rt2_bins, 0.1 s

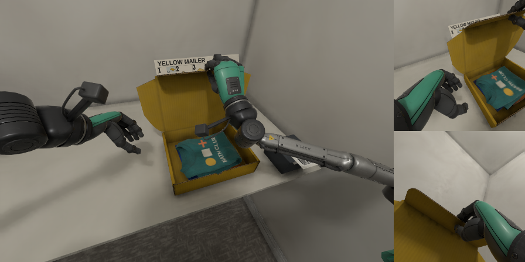R 571 -118 315, 97 15 -20, 20 5 98, 0, tips 15 43 122, 22 55 125, 5 56 124, -12 56 122, -28 58 109. L 439 100 185, 2 -47 -88, -100 -7 1, 41, tips 15 -19 124, 21 -75 125, 4 -75 125, -13 -75 122, -27 -77 110. Base. Head -9 34. Camera 152 -14 477, 72 -12 -68, -15 -99 2

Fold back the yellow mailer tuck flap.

0 129 129 125 128 130 128 255 127 123 130 129 132 130 128 130 129 128 130 129 127 129 129 128 128 128 128 128 128 146 128 128 128 128 128 128 128 128 128 128 128 128 128 128 128 128 128 128 128 128
